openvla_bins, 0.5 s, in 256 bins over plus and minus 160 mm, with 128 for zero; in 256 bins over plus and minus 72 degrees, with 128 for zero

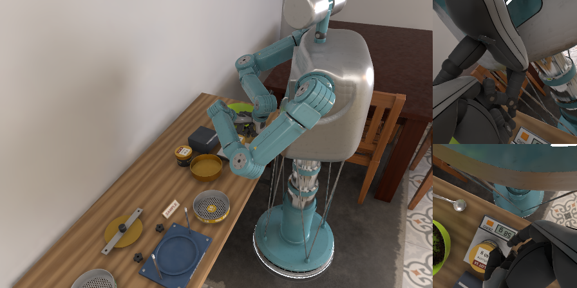R 136 -84 1364, -54 -6 84, 47 80 36, 72, tips 16 -13 122, 15 105 124, 7 43 73. L 140 -39 1382, 21 71 67, -81 51 -30, 0, tips 21 -44 80, 17 -47 124, 6 -44 75. Base. Camera 1076, -6 -76 -65

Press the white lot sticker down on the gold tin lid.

128 128 128 128 128 128 156 134 126 128 128 128 128 128 129 130 128 128 128 128 128 128 0 128 128 128 128 127 128 128 128 128 128 128 128
